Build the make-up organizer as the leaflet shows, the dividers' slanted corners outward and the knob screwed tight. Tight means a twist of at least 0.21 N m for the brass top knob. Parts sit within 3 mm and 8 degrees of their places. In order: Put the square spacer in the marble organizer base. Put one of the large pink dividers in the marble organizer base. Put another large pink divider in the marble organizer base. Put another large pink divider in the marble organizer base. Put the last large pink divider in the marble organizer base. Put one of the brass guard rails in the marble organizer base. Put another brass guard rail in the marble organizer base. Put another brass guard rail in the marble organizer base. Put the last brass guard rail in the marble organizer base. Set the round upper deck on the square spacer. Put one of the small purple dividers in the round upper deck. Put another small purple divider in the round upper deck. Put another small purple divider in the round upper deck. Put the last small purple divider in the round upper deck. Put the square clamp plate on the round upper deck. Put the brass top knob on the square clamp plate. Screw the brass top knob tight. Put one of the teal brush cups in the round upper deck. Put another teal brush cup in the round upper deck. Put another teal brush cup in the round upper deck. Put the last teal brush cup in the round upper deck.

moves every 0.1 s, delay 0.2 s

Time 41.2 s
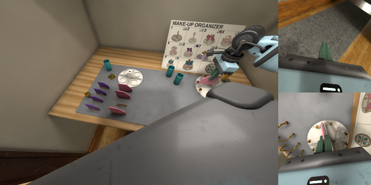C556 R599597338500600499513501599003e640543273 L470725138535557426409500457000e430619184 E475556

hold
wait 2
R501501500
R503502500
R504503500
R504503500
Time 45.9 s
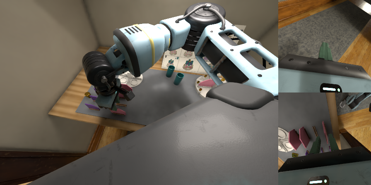C556 R472596295500600500481500402028e542528327 L470725138535557426409500457000e430619184 E475556

hold
hold
hold
hold
R500510500500499500500
R500520501
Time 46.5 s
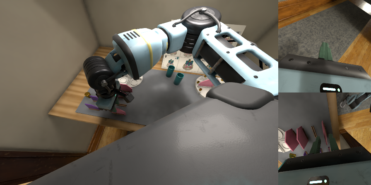C556 R472598295500600500482500402028e541530327 L470725138535557426409500458000e430619184 E475556

R500522500
R500517500
R500510500
hold
hold
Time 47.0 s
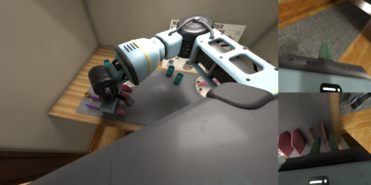C556 R472607295500600500483500401028e540535327 L470725138535557426409500458000e430619184 E475556

R500500500500500500472
hold
hold
hold
hold
hold
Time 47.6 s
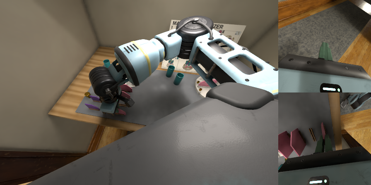C556 R472607295500600500483500401004e540535327 L470725138535557426409500457000e430619184 E475556

R500484500
R501467500500501500500
R504450502500504500500e510470500
R512444504500510500500e518466500
R529454511500526500500e536471501
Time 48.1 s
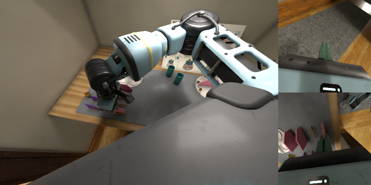C556 R472598295500600500482500402003e541531327 L470725138535557426409500457000e430619184 E475556

R545471518500541500500e552481503
R554483521499549500500e561488501
R556488521499550500500e562492496
R556490522499551499500e564496492
R556491522499551499500e563499487
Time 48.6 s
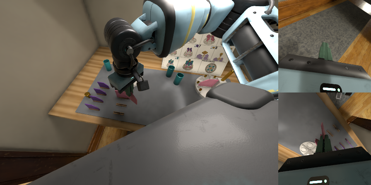C556 R492579303499600500427499432003e562519327 L470725138535557426409500457000e430619184 E475556

R556491522500551499500e562500482
R555490521500551500500e559502477
R555490521500550500500e557505473
R556490522500550499500
R556490522500550499500
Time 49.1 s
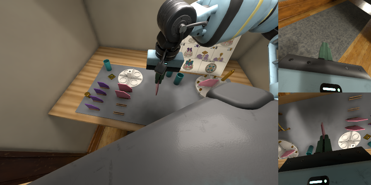C556 R522574315499600500402499521003e596518319 L470725138535557426409500458000e430619184 E475556

R555490522500551500500
R555490522500551500500
R555490522500550499500
R555490523500550499500
R555490523500551500500
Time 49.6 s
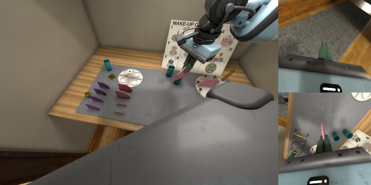C556 R552568327499600500460500592003e622526302 L470725138535557426409500458000e430619184 E475556

R556490523500551500500
R556490522499551499500
R556490523499551499500
R555490523500550499500
R556490523500550499500
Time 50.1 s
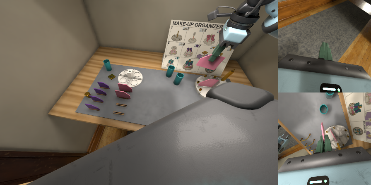C556 R582563338499600499551501586003e633534289 L470725138535557426409500457000e430619184 E475556

R556490522500550499500
R555496522500550499500
R550508521500546499500
R534532515500532499500
R516554508501515499500e505513488 Le500501500
